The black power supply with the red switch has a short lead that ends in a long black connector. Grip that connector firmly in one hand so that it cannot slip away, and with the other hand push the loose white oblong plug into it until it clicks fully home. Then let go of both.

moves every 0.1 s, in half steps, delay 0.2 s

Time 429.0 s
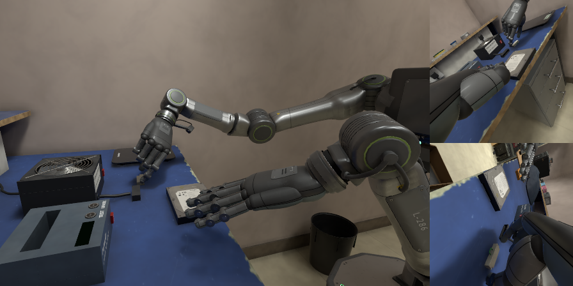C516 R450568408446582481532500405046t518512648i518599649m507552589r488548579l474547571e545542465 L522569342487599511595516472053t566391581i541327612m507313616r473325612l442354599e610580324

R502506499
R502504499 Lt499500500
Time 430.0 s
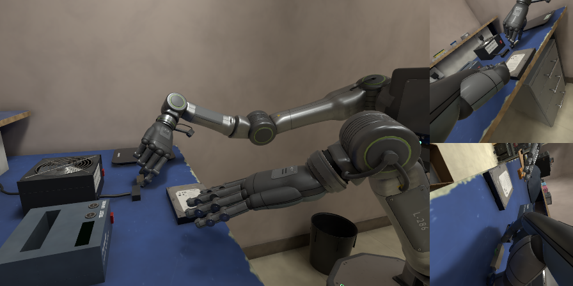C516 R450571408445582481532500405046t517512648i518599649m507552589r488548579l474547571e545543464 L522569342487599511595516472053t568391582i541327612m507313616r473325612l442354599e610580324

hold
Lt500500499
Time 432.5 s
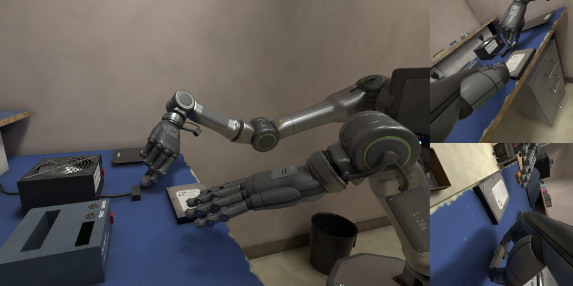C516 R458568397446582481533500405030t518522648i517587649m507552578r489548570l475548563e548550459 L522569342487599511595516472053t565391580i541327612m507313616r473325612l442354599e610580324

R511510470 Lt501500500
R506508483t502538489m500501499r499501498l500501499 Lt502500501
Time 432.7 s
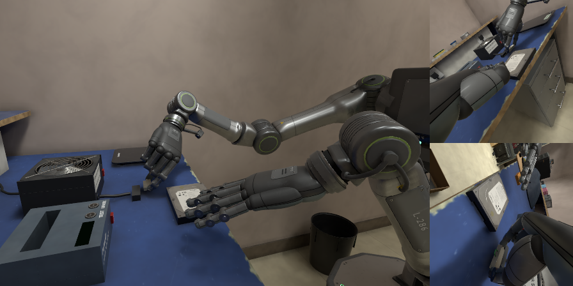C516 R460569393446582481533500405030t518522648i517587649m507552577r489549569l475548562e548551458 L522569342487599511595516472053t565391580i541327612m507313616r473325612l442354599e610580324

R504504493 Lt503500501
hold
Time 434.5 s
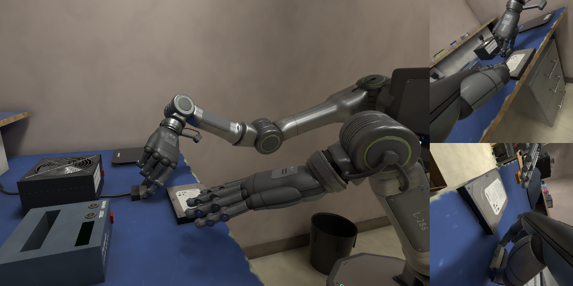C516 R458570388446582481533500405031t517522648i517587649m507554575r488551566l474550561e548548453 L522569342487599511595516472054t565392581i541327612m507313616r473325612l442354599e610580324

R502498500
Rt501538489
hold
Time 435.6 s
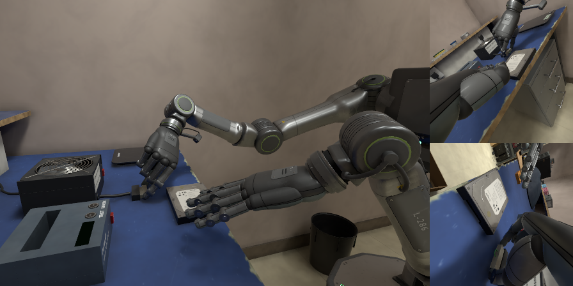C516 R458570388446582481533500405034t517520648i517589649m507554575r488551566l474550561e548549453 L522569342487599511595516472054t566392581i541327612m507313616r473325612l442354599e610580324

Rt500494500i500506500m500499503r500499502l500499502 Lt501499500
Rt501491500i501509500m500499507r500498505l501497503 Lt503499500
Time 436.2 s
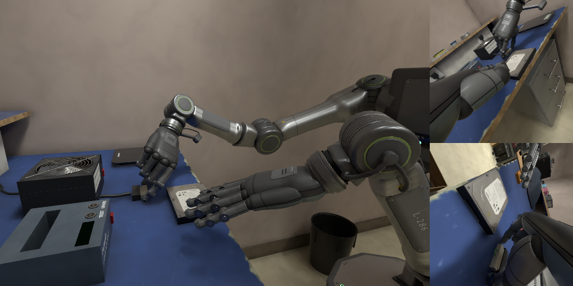C516 R458570388446582481533500406049t518510648i518601649m507553582r488548573l474547566e548549453 L522569342487599511595516472053t568391581i541327612m507313616r473325612l442354599e610580324

Rt500501500r500500503l500500502
Rl500500502 Lt501500500
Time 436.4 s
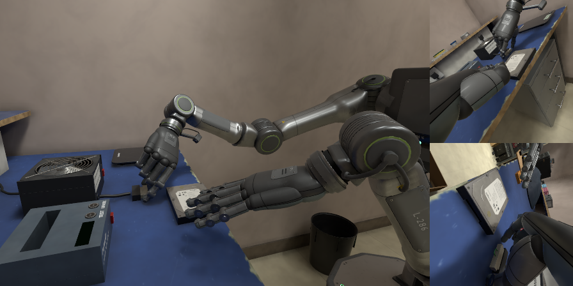C516 R458570388446582481533500406049t518510648i518601649m507552586r488548576l474547567e548549453 L522569342487599511595516472053t566391581i541327612m507313616r473325612l442354599e610580324

Rr500500502l500500502 Lt503500500
hold
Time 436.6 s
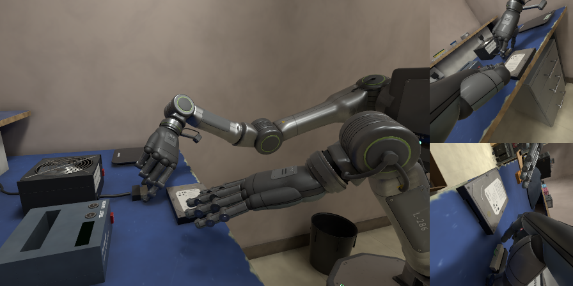C516 R458570388446582481533500406048t518510648i518601649m507552588r488548577l474547568e548549453 L522569342487599511595516472053t566391581i541327612m507313616r473325612l442354599e610580324

Rl501500502 Lt499500500
hold
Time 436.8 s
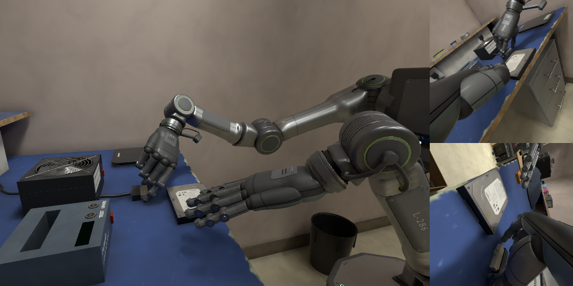C516 R458570388446582481533500406048t518511648i518601649m507552588r488548579l474547570e548549453 L522569342487599511595516472053t568391581i541327612m507313616r473325612l442354599e610580324

R498498500
R492498498
R487498495 Lt501500500
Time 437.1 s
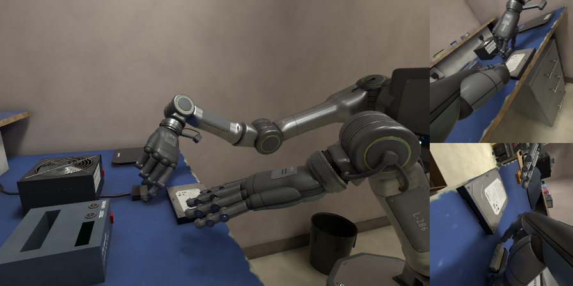C516 R458570388446582481533500406048t518511648i518601649m507552588r488548579l475547571e548548453 L522569342487599511595516472053t566391581i541327612m507313616r473325612l442354599e610580324

R481498493 Lt503500501
R477498493
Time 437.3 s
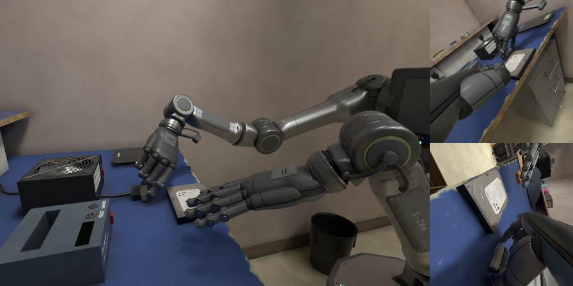C516 R457571388446582481533500406048t518511648i518601649m507552588r488548579l475547571e547547453 L522569342487599511595516472053t566391581i541327612m507313616r473325612l442354599e610580324

R477498493 Lt499500499
R481498493 Lt497501499
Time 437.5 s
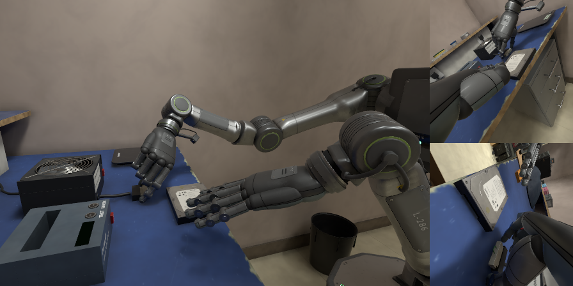C516 R455571387446582481533500406048t518511648i518601649m507552588r488548579l475547571e546544451 L522569342487599511595516472053t568391582i541327612m507313616r473325612l442354599e610580324

R487498495 Lt498500499
hold
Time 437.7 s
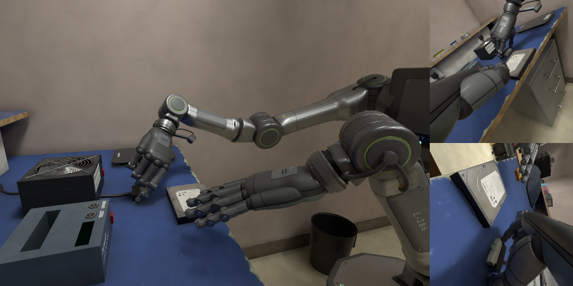C516 R453571387446582481533500406048t518511648i518601649m507552588r488548579l475547571e545540450 L522569342487599511595516472053t567391581i541327612m507313616r473325612l442354599e610580324

hold
R502498500500498502500 Lt499500500
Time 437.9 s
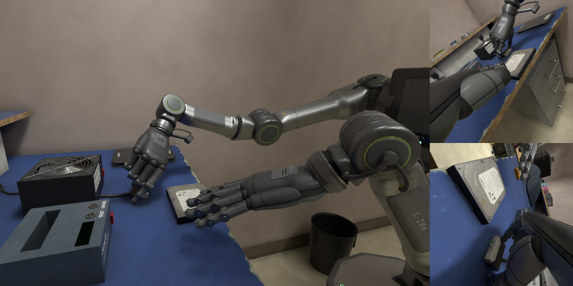C516 R451571386446582481533500406048t518511648i518601649m507552588r488548579l475547571e545538449 L522569342487599511595516472054t566392581i541327612m507313616r473325612l442354599e610580324

hold
hold
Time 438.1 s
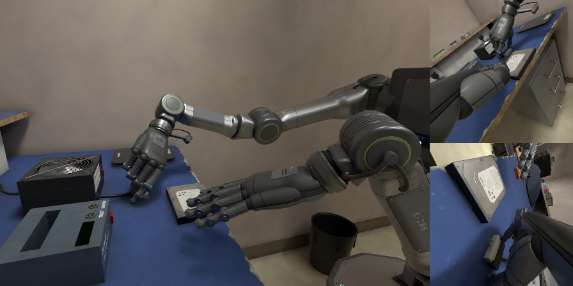C516 R451571386446582481533500406048t518511648i518601649m507552588r488548579l475547571e545538449 L522569342487599511595516472053t566391581i541327612m507313616r473325612l442354599e610580324

R504498501500500500500
Rt500502500i500499500
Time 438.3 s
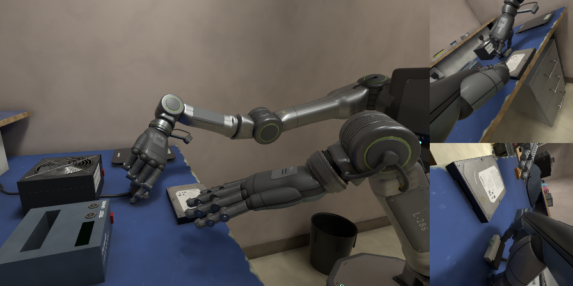C516 R451571386446582481534500406048t518511648i518601649m507552588r488548579l475547571e545538449 L522569342487599511595516472053t565391581i541327612m507313616r473325612l442354599e610580324

R506498499t500505500i500495500 L499498504
R508498500t500506500 L493500511t501500500
Ri500495500 L487504520t502500500
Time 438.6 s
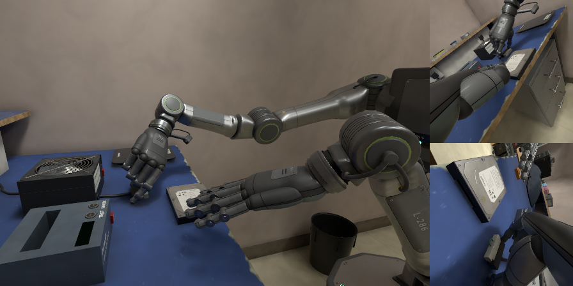C516 R451571386446582481533500406046t517512648i518600649m507552588r488548579l475547571e545538449 L522569342487599511595516472053t565391581i541327612m507313616r473325612l442354599e610580324

R508498502t500505500i500495500 L481506526t503500501
Ri500495500 L473508535
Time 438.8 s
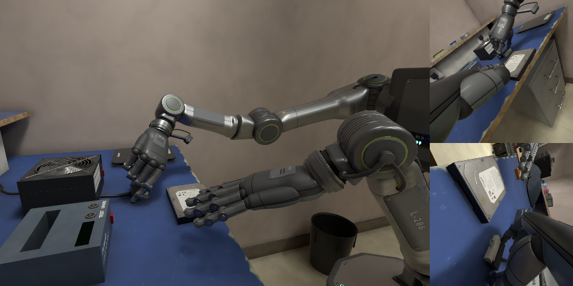C516 R451571386446582481533500406042t517515648i518597649m507552588r488548579l475547571e545538449 L521569343487599511595516472053t565391581i541327612m507313616r473325612l442354599e610580325

Rt501504500i501495500 L467510544t498500500
Rt501504500i501495500 L461510550498500501500
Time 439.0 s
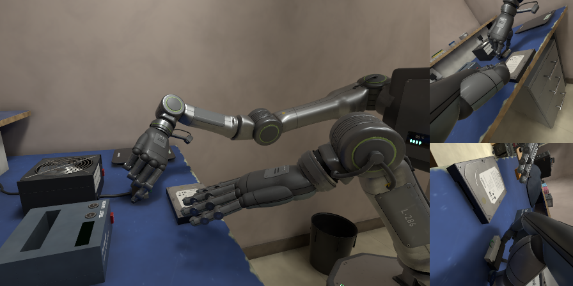C516 R452571386446582481533500406037t517518648i517594649m507552588r488548579l475547571e545539449 L519570346487599511595516472053t568391581i541327612m507313616r473325612l442354599e609579328

Rt501504500i501500500 L460512554t498500499
Ri501495500r500500499 L458512556t501500500
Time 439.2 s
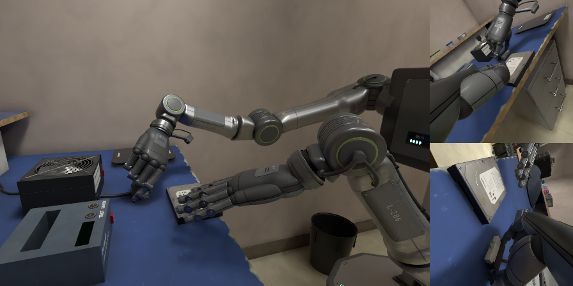C516 R452571386446582481533500406036t517519648i518593649m507552588r488548579l475547571e545539449 L515571350487599511595515471053t566391581i541327612m507313616r473325612l442354599e607578333

Rt502517497i502481497m500500498r500500497l500500498 L458514558t502500500
R504498499t503530493i504467492m500500496r500500496l500500497 L456514557t503500501
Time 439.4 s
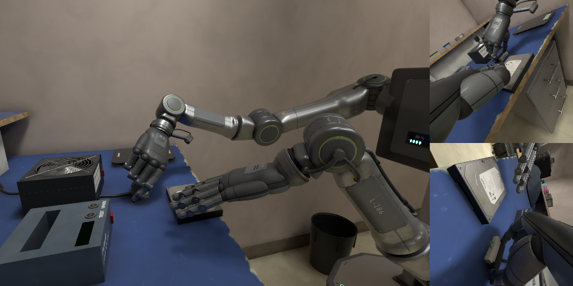C516 R452571386446582481533500406035t517520648i518593649m507552588r488548579l475547571e545539449 L512572354487599510595515471053t565391581i541327612m507313616r473325612l442354599e606578335

Rt503536490i504463489l501500497 L458514558
R502498499500502500500t503537490i505461489m500500496r500500496l501501497 L458514556499498504500t498500500
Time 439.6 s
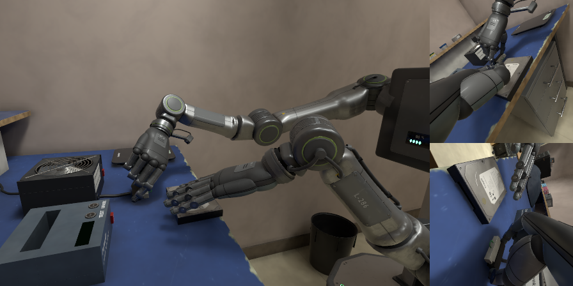C516 R452571386446582481533500406033t518521648i518591649m507552586r488548577l475547569e545539449 L507574360487599510595515471053t567391581i541327612m507313616r473325612l442354599e604575341

R501498496500506500500m500500496l501501497 L458512554
R498496491500514500500m500500496r500500497 L461512550t498500499
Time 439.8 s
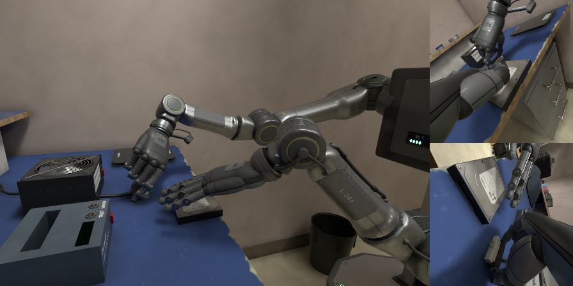C516 R452571386446582481533500406032t517522648i517591649m507552584r489548575l475547567e545539449 L503575365487599510595515471053t568391582i541327612m507313616r473325612l442354599e603574345

R495498486500520500500m500500496r500500497l500500497 L464512547498500501500
R492500482500526500500 L467512544
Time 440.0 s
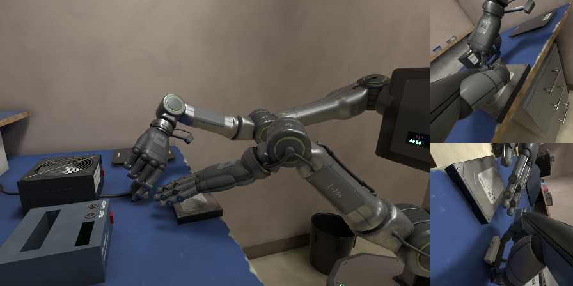C516 R451570386445582482530500405032t517521648i519590649m507552581r489548573l475548566e545540449 L500577370487599509595515472053t565391581i541327612m507313616r473325612l442354599e602572348

R489500477500530500500t504538489m500500496r500501497l500500497 L471512536
R488500474501530502500 L475516529t499500500
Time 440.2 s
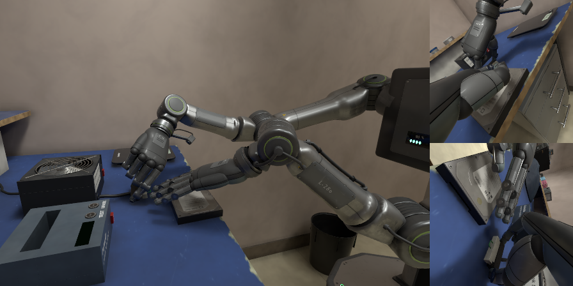C516 R451570385445582486523499403032t518521648i520590649m507552579r489548571l475548564e546541448 L496578374487599508595515471053t566391581i541327612m507313616r473325612l442354599e600569351

R485500476501528502500i503463489m500501497r499501497l500501498 L478520522
R488500481501522502500 L482522516
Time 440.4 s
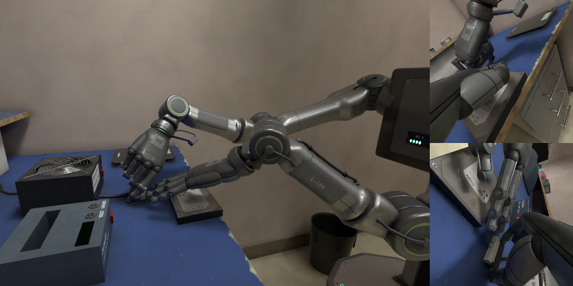C516 R450570384444582491514499401032t519521648i520590649m507552577r489548569l475548562e547543446 L494579377487599508595515471053t566391581i541327612m507313616r473325612l442354599e599568352

R491500488500518500500 L485520513
R496500493m500501499r500502499l500501499 L489516510
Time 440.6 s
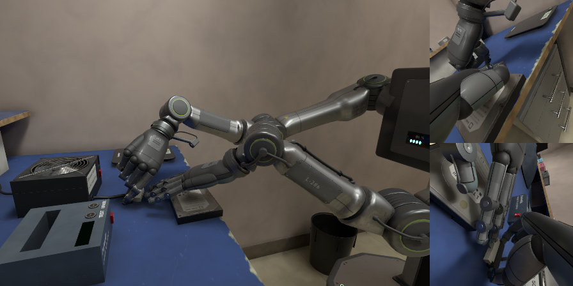C516 R449570382443582495509500400033t519521648i519590649m507552576r488549568l474549562e547543445 L493581378487599508595515471053t565391581i541327612m507313616r473325612l442354599e599567353

R497500495500506502500 L492514508t501500500
R499500498 Lt503500501
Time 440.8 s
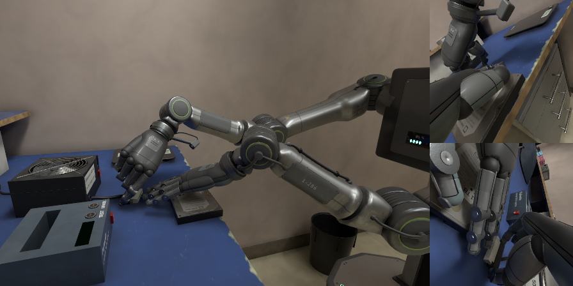C516 R448571381443582498503500400033t518521648i519590649m507553575r488549567l474549561e548543443 L491583379486599508595515471053t565391581i541327612m507313616r473325612l442354599e599566354

Lt504500501
L500502498
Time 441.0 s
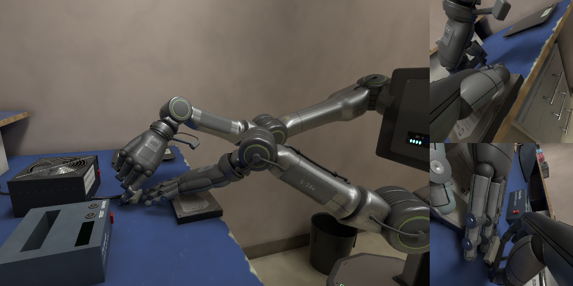C516 R448571381443582498503500400033t519521648i519590649m507554574r488550567l474550561e548543443 L490584380486599508595516471053t566391581i541326611m507313616r473325612l442354599e599566354

Lt498500499
hold
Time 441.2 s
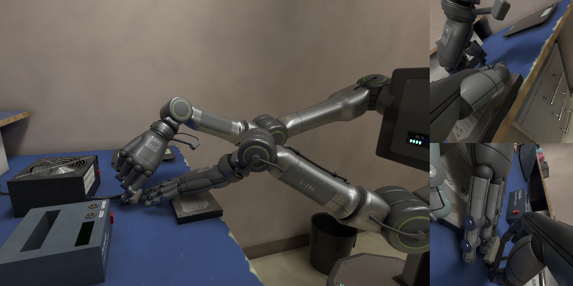C516 R448571381443582498503500400033t519521648i519590649m507554574r488550567l474550561e548543443 L490584380486599508594516471054t568391582i541326611m507313616r473325612l442354599e599566354

hold
Lt499501500
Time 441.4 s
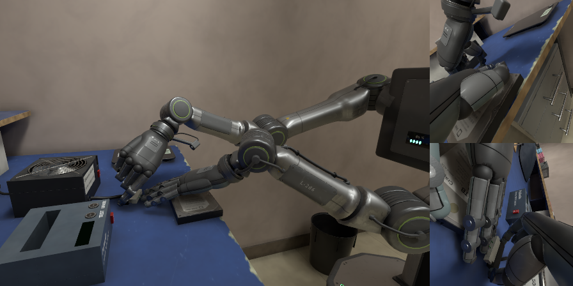C516 R448571381443582498503500400033t519521648i519590649m507554574r488550567l474550561e548543443 L490584380486599508594516471053t566391581i541326611m507313616r473325612l442354599e599566354

hold
hold
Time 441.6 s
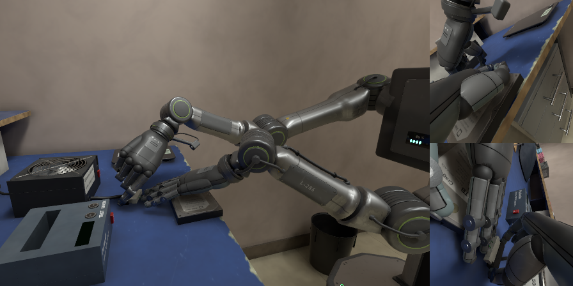C516 R448571381443582498503500400033t519521648i519590649m507554574r488550567l474550561e548543443 L490584380486599508594516471054t566391580i541326611m507313616r473325612l442354599e599566354

L504504501
L502506500500498500500
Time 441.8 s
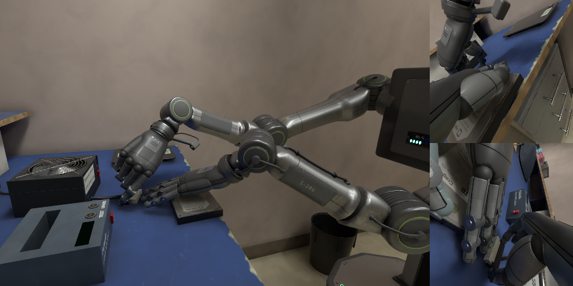C516 R448571381443582498503500400033t519521648i519590649m507554574r488550567l474550561e548543443 L490584380486599508594516471054t565392581i541326611m507313616r473325612l442354599e599567354

L498506501
L494502499
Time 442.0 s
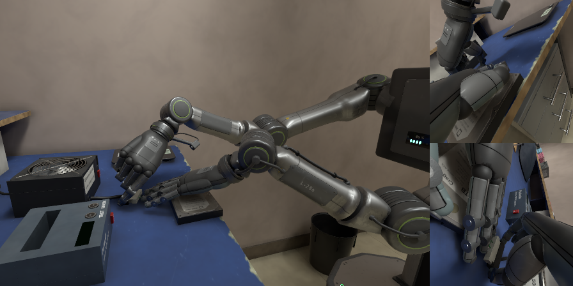C516 R448571381443582498503500400033t519521648i519590649m507554574r488550567l474550561e548543443 L490584380485599509594516472055t565392581i542326610m507313616r473325612l442354599e599567354

L492502498
L490500498
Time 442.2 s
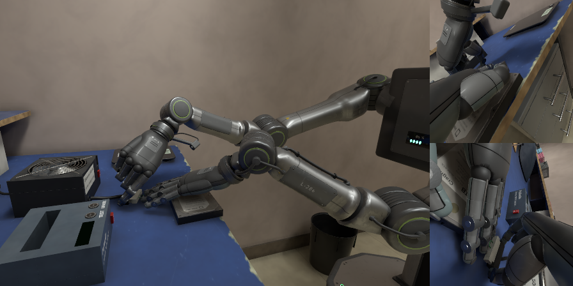C516 R448571381443582498503500400033t519521648i519590649m507554574r488550567l474550561e548543443 L490585380485598509595517472055t565392581i542326610m507313616r473325612l442354599e599567354

L492500498
R500502500 L492498498
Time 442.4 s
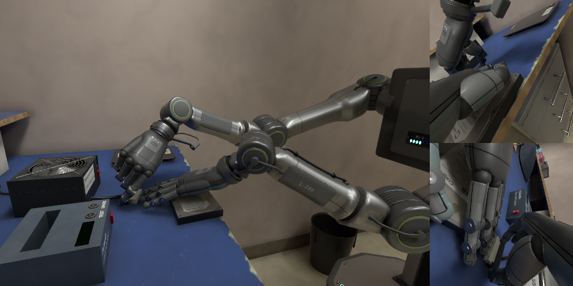C516 R448571381443582498503500400033t519521648i519590649m507554574r488550567l474550561e548543443 L489585380485599508595517472055t565392581i542326611m507313616r473325612l442354599e598566354

L494498499
L492498498t501499500
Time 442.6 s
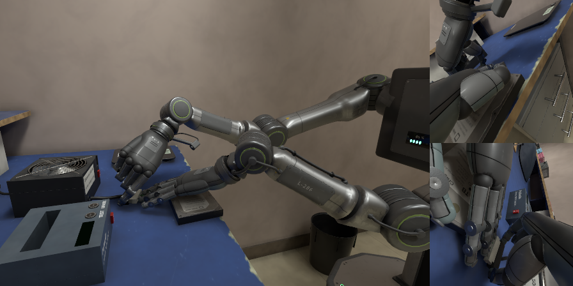C516 R448571381443582498503500400033t518521648i519590649m507554574r488550567l474550561e548543443 L488585380485599508595517472054t565392581i542327611m507313617r473325613l442354599e598565354

L492498498t502499501m499499498
R502502499 L490498498i500499498
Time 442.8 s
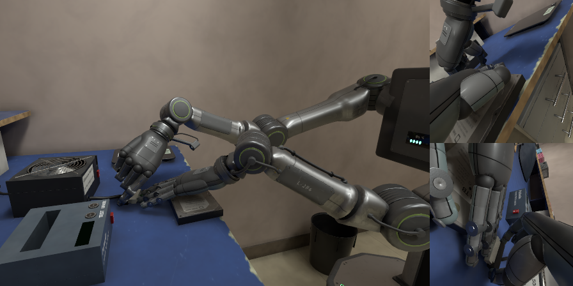C516 R448571381442582498503499400033t517521648i519590649m507554574r488550567l474550561e548543443 L487585380485598508594517472054t565392581i541327612m508314617r473325613l442354599e598565354

R502502499 L490498498t499500500i499499499r499498497
L490498500m498497495
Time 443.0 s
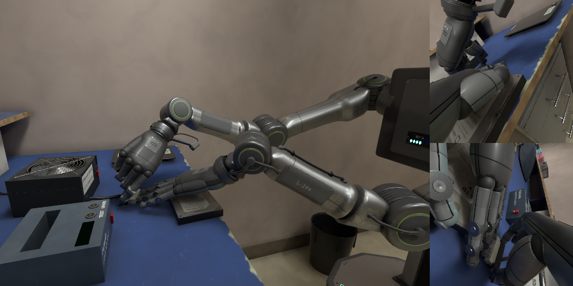C516 R447571381442582498503499400033t517521648i518590649m507554574r488550567l474550561e548543443 L487585380484598508594517472052t567391582i541327612m508315619r473326614l442354599e597564354

R502504499 L490498500m497496494
L490498500i500499499m497495493
